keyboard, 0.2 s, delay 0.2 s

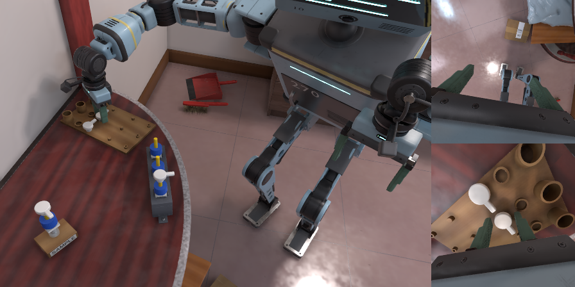R -320 772 884, 0 100 1, -61 -1 79, 44. L 350 507 465, 0 100 0, -77 0 63, 110. Base. Camera 805, 6 70 71, 100 -9 0

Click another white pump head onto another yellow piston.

R> x26
